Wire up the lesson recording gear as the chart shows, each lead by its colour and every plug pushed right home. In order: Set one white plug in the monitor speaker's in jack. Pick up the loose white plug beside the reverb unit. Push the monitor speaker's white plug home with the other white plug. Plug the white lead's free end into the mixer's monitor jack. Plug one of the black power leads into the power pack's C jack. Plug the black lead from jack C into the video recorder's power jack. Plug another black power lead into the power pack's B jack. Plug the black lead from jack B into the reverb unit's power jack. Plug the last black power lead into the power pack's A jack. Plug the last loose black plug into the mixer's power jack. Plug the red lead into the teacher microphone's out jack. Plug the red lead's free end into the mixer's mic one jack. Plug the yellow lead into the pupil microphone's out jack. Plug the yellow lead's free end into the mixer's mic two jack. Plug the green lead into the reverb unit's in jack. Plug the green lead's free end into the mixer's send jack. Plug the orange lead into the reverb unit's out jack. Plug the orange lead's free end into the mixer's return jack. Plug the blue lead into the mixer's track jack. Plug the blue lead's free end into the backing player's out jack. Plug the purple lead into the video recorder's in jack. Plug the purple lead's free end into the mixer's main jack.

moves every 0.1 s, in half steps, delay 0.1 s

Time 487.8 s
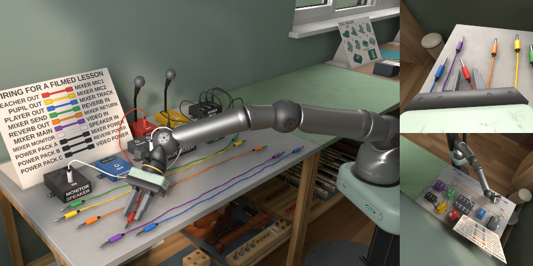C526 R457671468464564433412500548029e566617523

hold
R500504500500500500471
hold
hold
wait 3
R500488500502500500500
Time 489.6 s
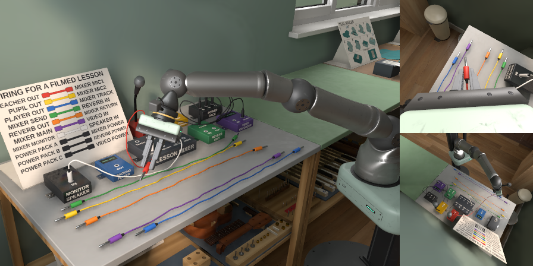C526 R470632480473586457404482523013e574596522

R525450589534482502500
R517466597532482502500
R511478601532482502500
R505490602532484502500
R501496602534484502500
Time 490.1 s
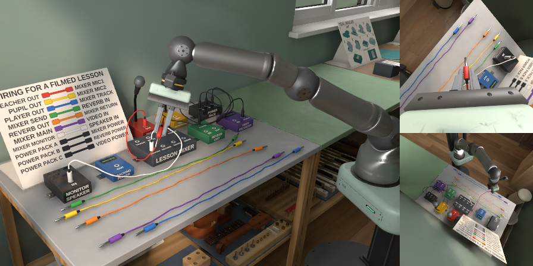C526 R475621505476595481403475500013e575591527

R497500604534482502500
R493500602532482502500
R491500602532482502500
R489500604534484502500
R487500601534484502500
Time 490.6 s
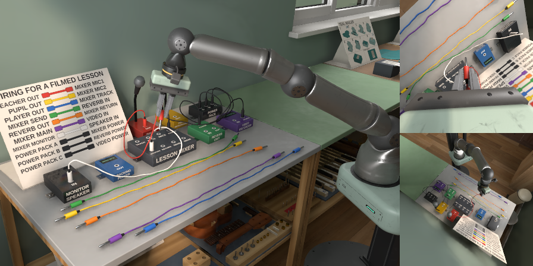C526 R473621534475597506406477476013e573592533

R483500601532482504500
R481502601532482504500
R477504601532484504500
R469522593532484502500
R462540582534482502500
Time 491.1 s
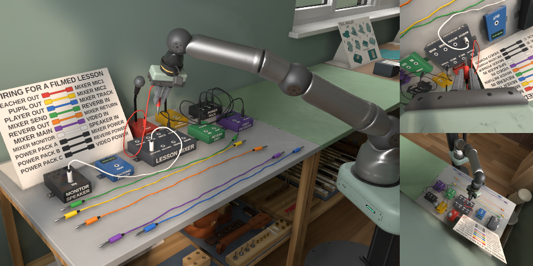C526 R467622561469590531412485455013e571595539

R459560560534482504500
R462576540532484504500e494518464
R471586519526486503500
R484586507518490503500
R494564500510494503500
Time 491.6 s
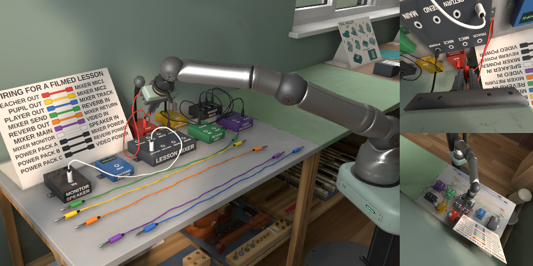C526 R458641574462578549420499440013e570600531

R498544498
R500520498502500500500
hold
hold
hold
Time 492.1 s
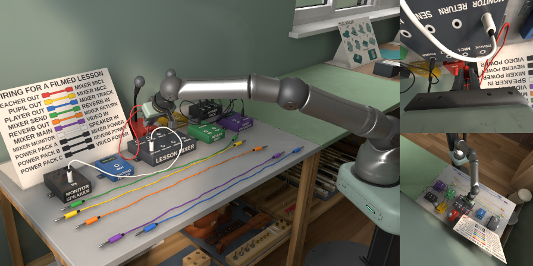C526 R457649574460576551421500439013e570601529

hold
hold
hold
R500504500
R502510500
R502512500
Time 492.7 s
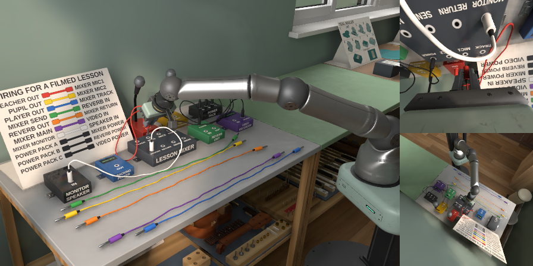C526 R457650574460576551421500439013e570601529

R500510500
R498512500
R500512500
R500510500
R500510500
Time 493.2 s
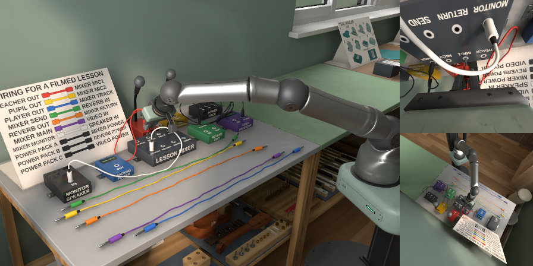C526 R457653574460576551421500439013e570601528

R500512500
R500512500
R500514500
R500518500
R500520500
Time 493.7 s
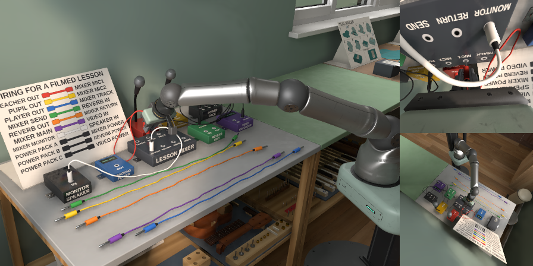C526 R457655574460576551421500439013e569602528

R500516500
R500520500
R500522500
R500526500
R500530500
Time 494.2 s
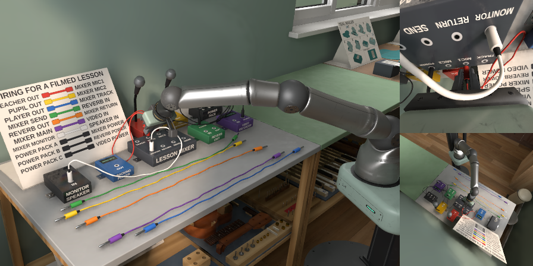C526 R457657574459575552421500439013e569602527

R500532500
R500528500
R500526500
R500530500
R500536500
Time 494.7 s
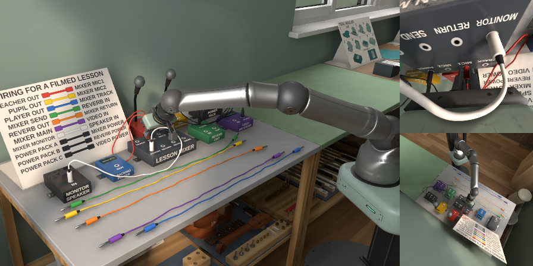C526 R457659574459575552421500438013e569603526

R500538500
R498504500500500500500
R500504500498500498500
hold
R500504500498500498500
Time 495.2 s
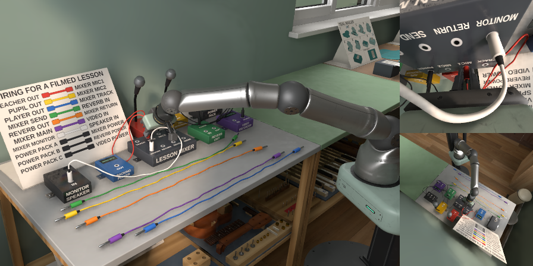C526 R457659574459575552421500438013e569603526

hold
hold
R500504500498500500511
R502504500498500498500
hold
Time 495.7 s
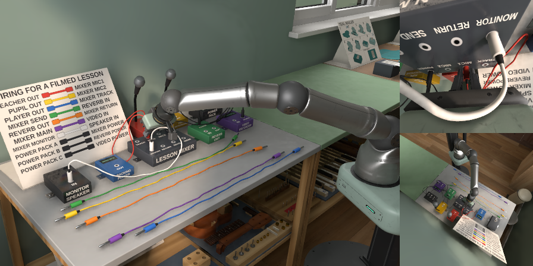C526 R457660574460576551421500438024e569603527

R504494494
R507484488
R513468483
R517454479
R517452479
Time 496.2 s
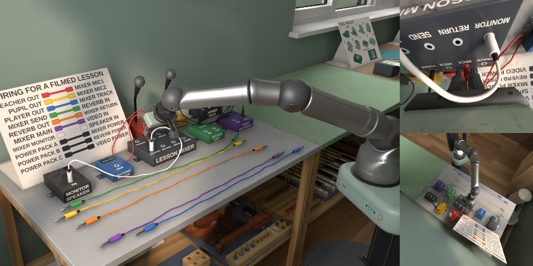C526 R460655571460576551421500438024e572598524

R513460483
R506476492
R502490496
hold
hold
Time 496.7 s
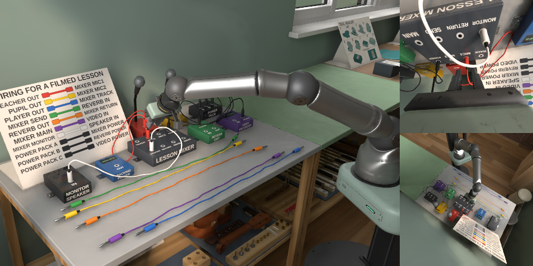C526 R462647568460576551421500438024e574594523

R500492500
R500482500
R500468500498496494500
R504458500499490486500
R510452501497486480500
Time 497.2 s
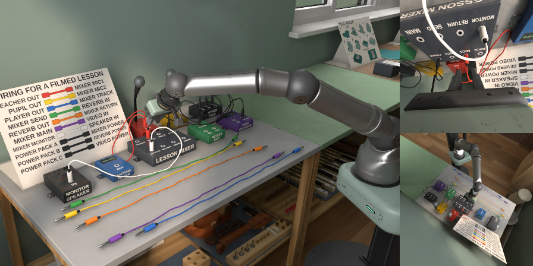C526 R462642568462578550423502437024e574593526

R518454499495482474500
R530460502496478470500
R540466502496478470500
R548476503496478470500
R554488503496478468500
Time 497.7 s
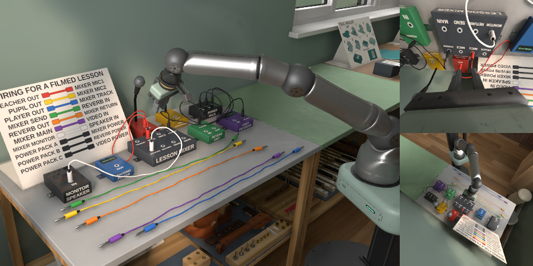C526 R470631568474588541439518423024e575590534

R558494503498480468500
R560500503498480470500
R562502503496478470500
R562500505496478470500
R560502505496478468500
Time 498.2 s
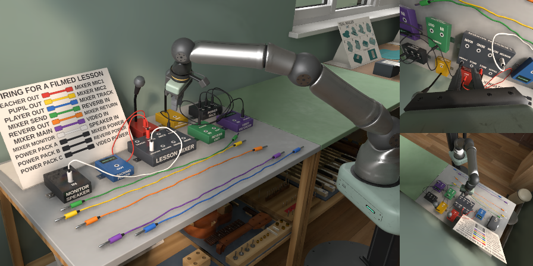C526 R486630569493594535464530412024e580581535

R560500503496478468500
R560500505496480470500
R560500505496480470500
R560502505498478468500
R560504505498478468500
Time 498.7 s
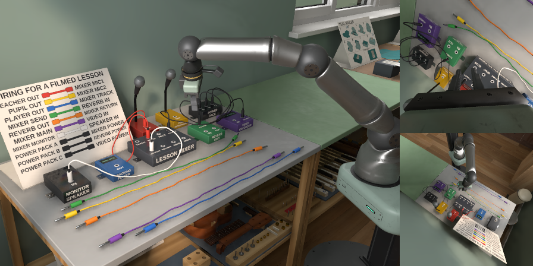C526 R503630571514594532493533406024e584576536

R560504505496480470500
R558510507496480470500
R556516505496478468500
R554520505496478468500
R548526507498478470500
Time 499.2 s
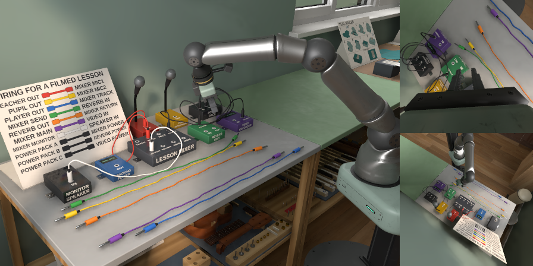C526 R519633572534587534522528407024e587572535

R544532506498478470500
R536540504496480468500
R530544504496480468500
R524548505498478470500
R518548503497478472500
